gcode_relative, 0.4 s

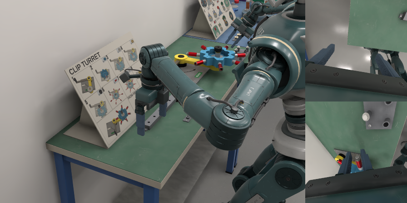R 417 -497 100, 46 33 -83, -86 -7 -50, 25. L 301 418 181, 1 0 -100, 0 -100 0, 110. Base. Camera -200 1233 798, 45 -74 -50, -85 -53 1

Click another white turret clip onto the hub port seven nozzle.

T1 G91 G1 X-22.4 Y-49.1 Z21.0 A-16.9 B-11.0 C4.7 S24.6
